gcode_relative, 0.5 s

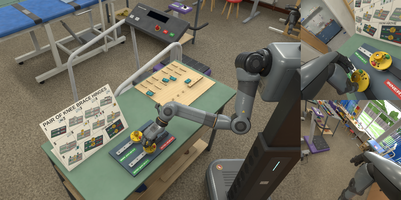R 471 -154 476, 0 -1 -100, 94 -34 0, 96, tips 17 -13 122, 29 106 123, 6 107 125, -18 107 121. L -70 671 100, 1 0 -100, 60 -80 0, 39, tips 17 -18 124, 26 -75 125, 6 -73 125, -13 -40 66. Base. Camera -823 680 1142, 72 -1 -70, -1 -100 0

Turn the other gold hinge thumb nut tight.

T2 G91 G1 X-0.7 Y-0.3 Z-10.5 A0.2 B0.4 C45.3 S36.4
T2 M100 (thumb) 0.0 0.4 0.1
T2 M100 (index) -0.3 0.5 1.0
T2 M100 (middle) 0.0 -1.9 0.0
